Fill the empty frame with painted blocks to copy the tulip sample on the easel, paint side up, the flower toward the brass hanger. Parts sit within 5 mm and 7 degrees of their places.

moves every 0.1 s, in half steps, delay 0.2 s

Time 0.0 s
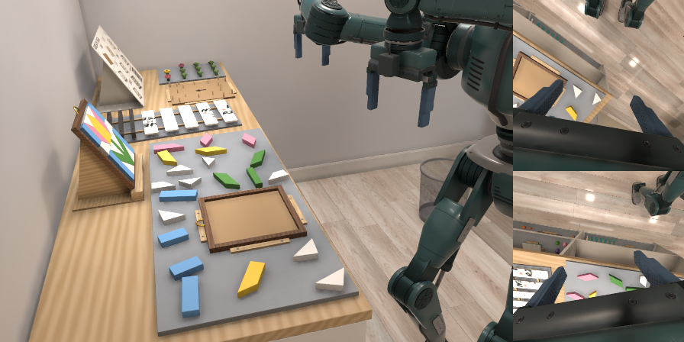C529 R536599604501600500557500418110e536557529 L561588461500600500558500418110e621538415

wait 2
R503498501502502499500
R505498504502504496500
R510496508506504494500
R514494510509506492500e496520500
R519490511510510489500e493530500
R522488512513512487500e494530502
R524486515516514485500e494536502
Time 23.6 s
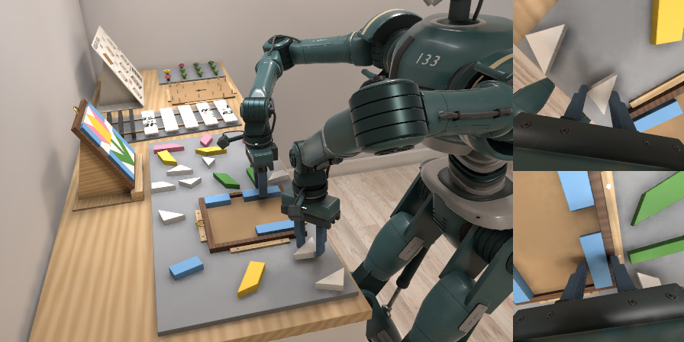C529 R494653510500600501478499597039e511585582 L519654450501600501420500560037e538558389

R497478566500458500500 L487468539500496500500
R497492592500440500500 L479482563500496500500
R497500611500430500500 L471496585500494500500
R494502618498424501500 L466506595500494500500e459510588
R495506622500420500500 L468512591501494502500e464516585
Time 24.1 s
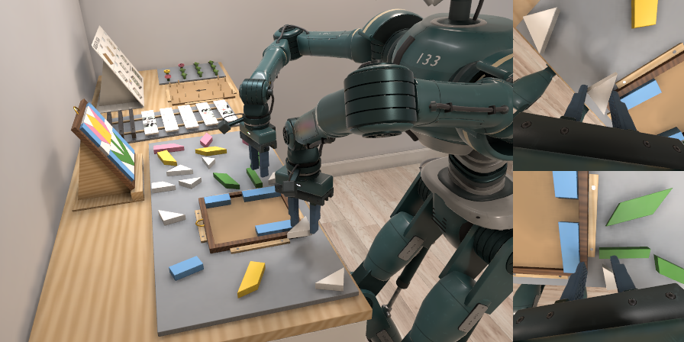C529 R493648526500600501446499584039e519582592 L516647460501600501419501558037e535556394

R495510619500422500500 L473512577501494502500e474518571
R496514605501430502500 L482508554e483516548
R498516589501440502500 L488504534
R499512562500456500500 L494500516
R499506539500474500500
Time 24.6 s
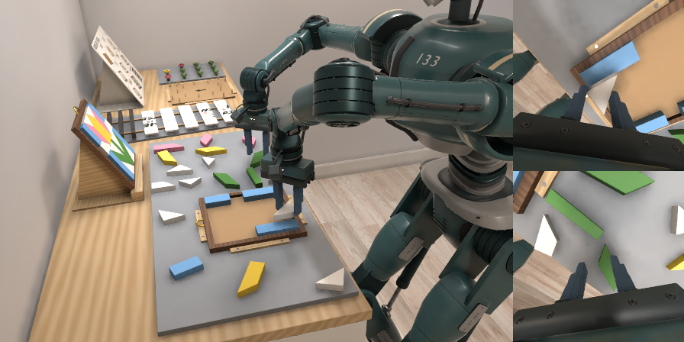C529 R492651558499600500404499528039e543579611 L510650480501600501416500554037e527560415

R497502518500488500500
L500502500500498500500
hold
L500500500
R500502500
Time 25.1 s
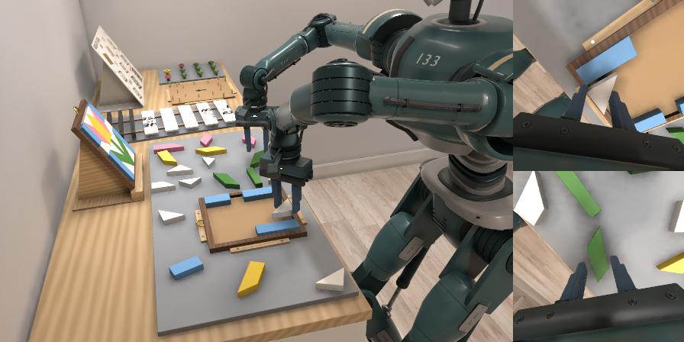C529 R492652563499600499401500516039e546579613 L509650481501600501416500554037e527560416

R502510499503498501500 L502502499
R502518499504498500500 L502508499500502500500
R502522499 L501512497
R500522500 L499512498
R500516500 L500514500
R499508498500500500461 L500516500
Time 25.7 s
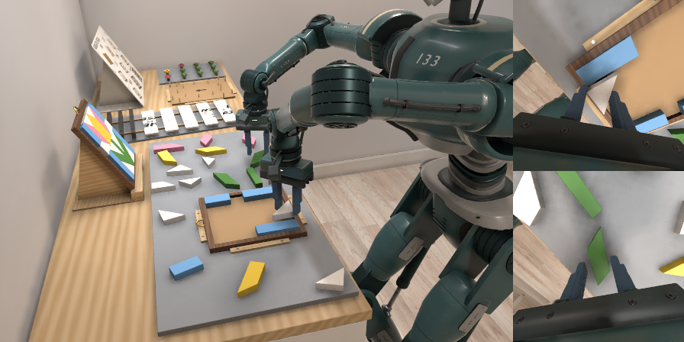C529 R492656563500600501401500515039e544579612 L509652481501600501416500554037e526561416

L500512500
L502506499
R501500502 L503504498
hold
hold
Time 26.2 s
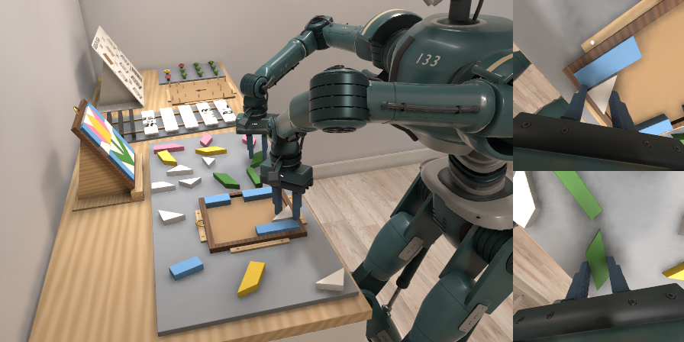C529 R492657562500600501401500515028e544580612 L510654481501600501416500554037e526563416

hold
hold
L502500499499500498510
L502500499499500498509
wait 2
R500492500 L500492500
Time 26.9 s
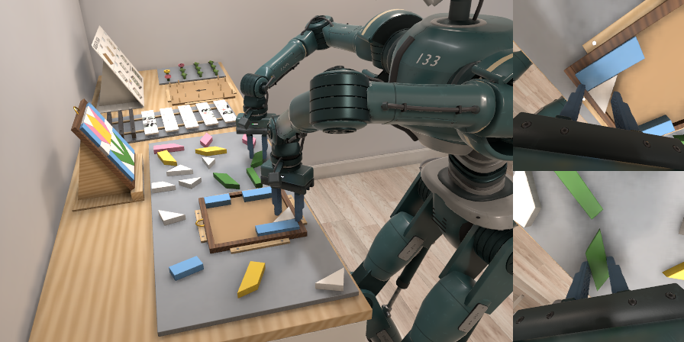C529 R492657563500600501401500515027e544580612 L510655480501600501416501554046e526563416

R500478500 L500476500
R500464496 L504468491500502500500
R501456487500502500500 L509472473500506500500
R503462465500506500500 L519482448500510500504
R505474433502510499500e455494479 L531492419500516500500
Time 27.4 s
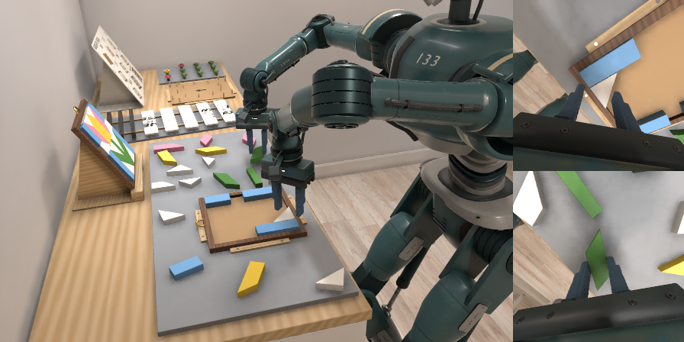C529 R492651562500600501401500516027e545579612 L511649478501600501417501556046e527560413

R508488405502512499500 L540498396500522500500
R512496381500516500500 L545500381500524500500
R514500370499518498500 L546502378500526500500e564486395
R512500367499520498500 L547508377499526498500
R512500367500520500500 L546514386499524498500e581524396
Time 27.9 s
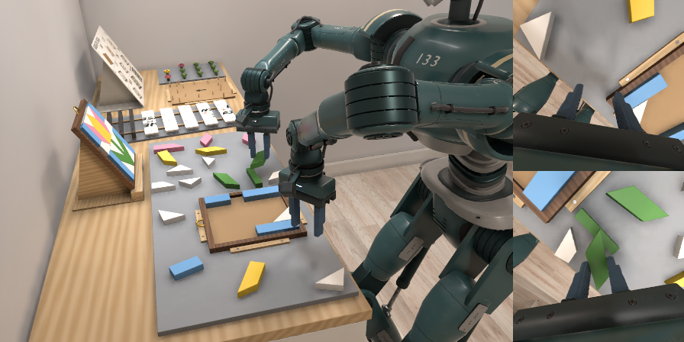C529 R495647536500600502404500528027e528579601 L521648451500600501429500571050e539555388

R515500367500520500500 L541516400499522498500e584552401
R515502367500520500500 L530514421499516498500e575544424
R512506367497520499500 L521510447500510500500e555526453
R511510377497518499500 L512506471500506500500e529516479
R510510394498516501500 L504502488e510508494
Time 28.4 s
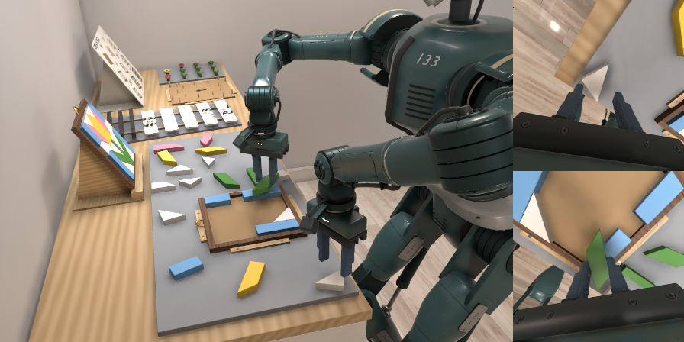C529 R498648501501600502411500545027e507583574 L529652427501600501442500582050e559563366

R508510416500512500500 Le502502499
R505508445500508500500 L500500500
R502502470
R501500487
hold
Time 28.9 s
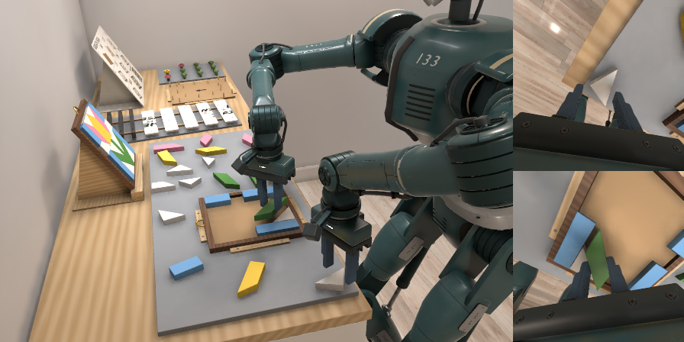C529 R500650482501600502415500553027e501585555 L530652426501600501444500583050e561564365

hold
hold
R499504503498502501500 L496510500498500501500
R498508504499502503500 L494520502
R499510503 L497524502
R500512500 L498522501
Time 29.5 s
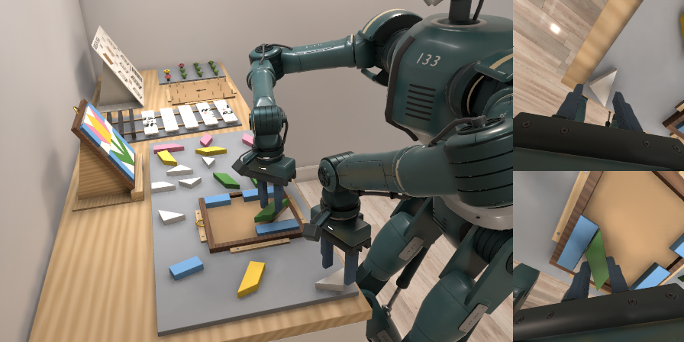C529 R499651482500600501416499554027e501586555 L529654426501600500443500582050e559565366

R500514500 L500516500
R500516500 L499508498500500500460e504516495
R502512499 L499502498500500500460
R502508499 L500500500500500500460
R501504497 L499498503501502502463
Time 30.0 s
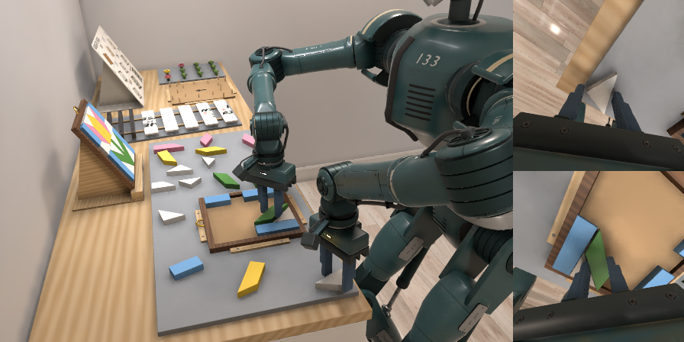C529 R500654482500600501416499554027e502587555 L529657426501600500443500582042e558568366

R502502499
R502500499 L500500500500500500500
R502500499
hold
hold
hold
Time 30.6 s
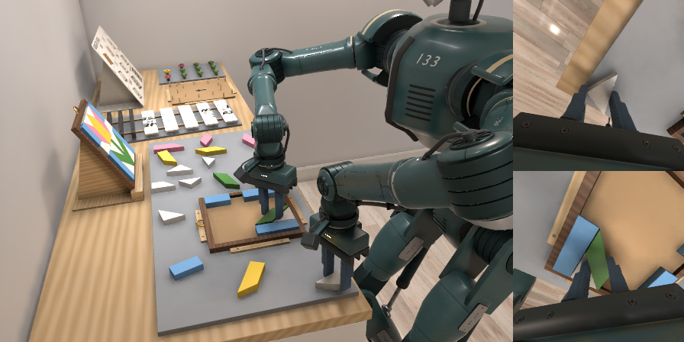C529 R500655481500600501416499554027e502588555 L529657426500600500444500583037e559568365

R500500500500500500510
R500500500500500500509
hold
hold
R500492500 L500492500
R500476500 L500476500
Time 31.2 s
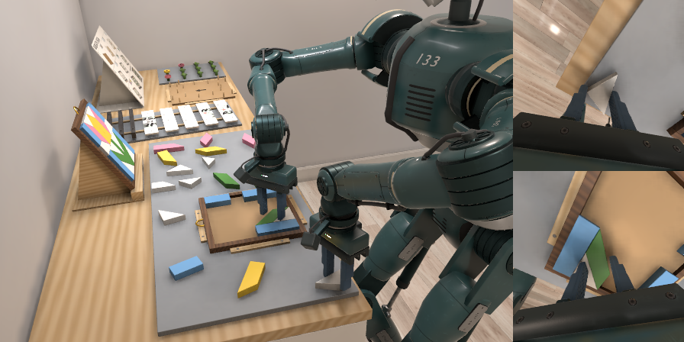C529 R500655481500600501416499554036e502588555 L529657426500600500444500583037e559568365

R491468508500502500500 L498464504500504500500
R479470523500508500500 L495458508500510500500
R456482547500518500513 L487462520500528500500
R435492572500526500500e515486564 L474474538500552500500
R416498591500534500500e520486573 L460488556499578498500
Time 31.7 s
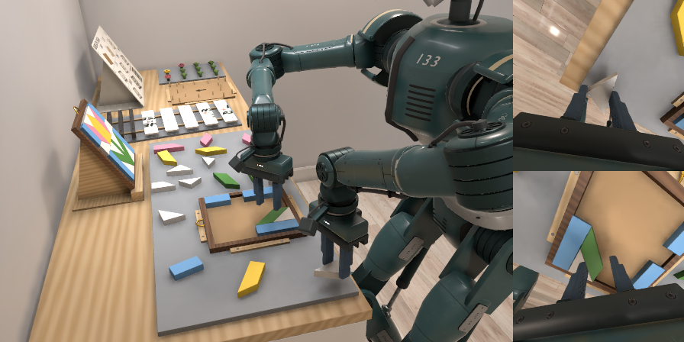C529 R496649486500600501419499559041e502585560 L528649428500600500452500588037e559564366

R406500602500540500500e525490572 L451496572500596500500
R400500607500542500500e524496560 L446498579502606499500
R399500609500540500500e522496550 L446500579502610499500
R401500608501540502500e520498539 L446500579502610499500
R401500608501540502500e516496528 L446500579501610502500
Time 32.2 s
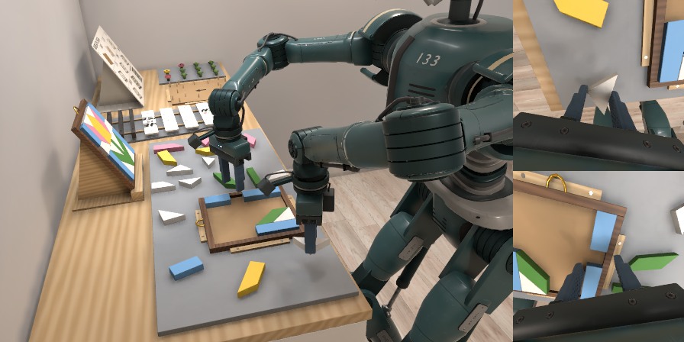C529 R474648510501600501441500581049e507583574 L517647444501600500525500597037e545563378

R401504608501540502500 L446500579501610502500
R401510608500542500500 L445502578500610500500
R407512600498538501500 L446502579500610500500
R418516588499534503500 L446506579500612500500
R438514566501526502500 L450510574502604499500
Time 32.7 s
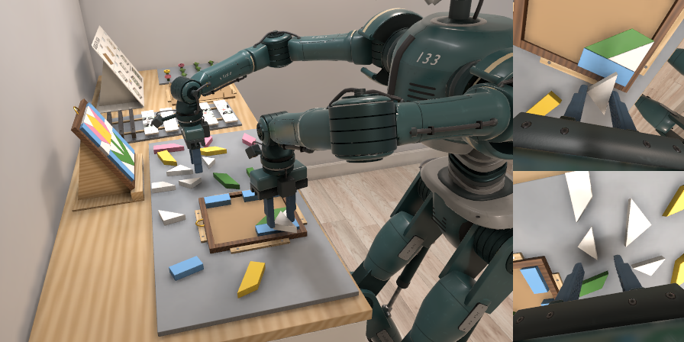C529 R446650541501600500478500598049e509583578 L502647468501600499598499521037e529567402

R457508544501516502500 L455512564500592500500
R476504522501508502500 L465510549501570502500
R491502508501504502500 L478508533501548502500
L487504517501528502500
L495502508
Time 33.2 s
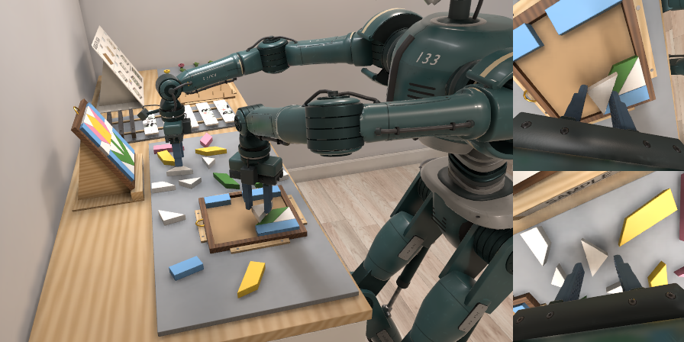C529 R436652552500600500492500600049e507585573 L492650483500600499587499451037e525574419

hold
hold
R499510498 L500502500502500499500
R498520497 L500506500
R498524497502500499500 L500510500503500501500
R500520500 L500512500
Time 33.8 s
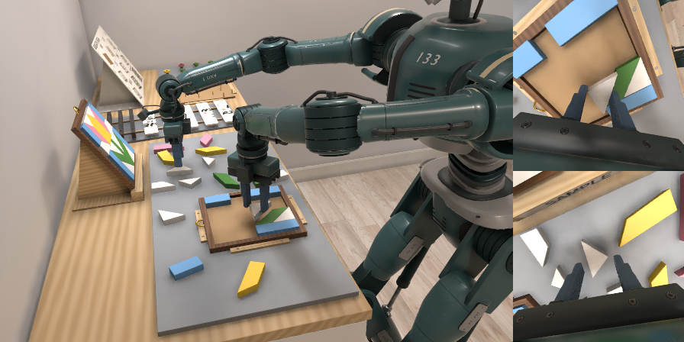C529 R436653552500600501492499600049e507585572 L491650484500600500584500446037e525574419

R500514500 L500514500
R500508500500500500460 L500516500
R500504500500500500460 L502512499
R500502500500500500460 L502506496
R500500500500500500462 L502502496
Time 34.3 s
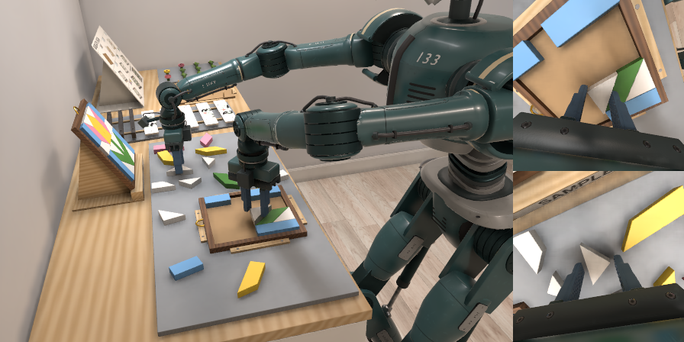C529 R436657552501600501492499600041e506587570 L491654484500600501584501446037e525576419

hold
L502502499
hold
L500500500
hold
hold
